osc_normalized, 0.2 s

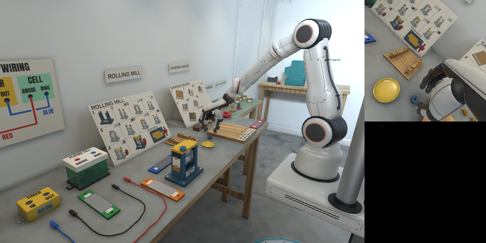R 614 -58 63, 3 0 -100, 94 33 3, 36, tips 21 38 176, 34 95 178, 9 95 178, -14 57 94, -30 55 84. Base. Camera -59 928 527, 63 -70 -33, -74 -67 0

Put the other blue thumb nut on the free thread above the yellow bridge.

[-0.007, 0.007, -0.027, 0.000, 0.000, 0.000, 0.47, 0.000, 0.000, 0.000, 0.000, 0.000, 0.000, 0.000, 0.000, 0.000, 0.000, 0.000, 0.000, 0.000, 0.000, 0.000, 0.000, 0.000, 0.000]
